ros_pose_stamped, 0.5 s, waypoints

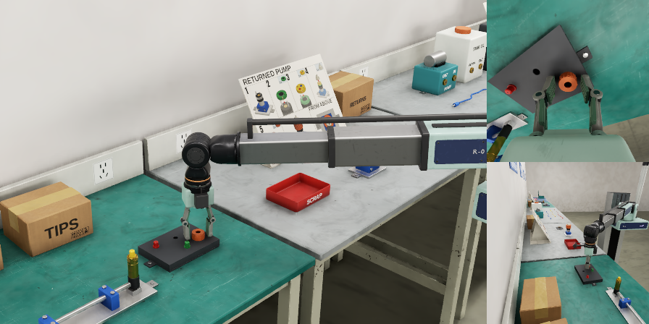R 615 -626 42, 0 0 -100, -89 46 0, 46. Base. Camera 1618 536 949, -64 -64 -42, -71 70 2
pose: {position: {x: 0.6154, y: -0.6256, z: 0.0415}, orientation: {x: -0.519, y: 0.855, z: -0.001, w: 0.001}}
gripper: {position: 0.0457}
base: {forward: 0.0000, left: 0.0000, turn_left: 0.000}

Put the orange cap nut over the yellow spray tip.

pose: {position: {x: 0.6153, y: -0.6254, z: 0.0403}, orientation: {x: -0.519, y: 0.855, z: -0.001, w: 0.001}}
gripper: {position: 0.0067}
base: {forward: -0.0002, left: 0.0000, turn_left: 0.000}
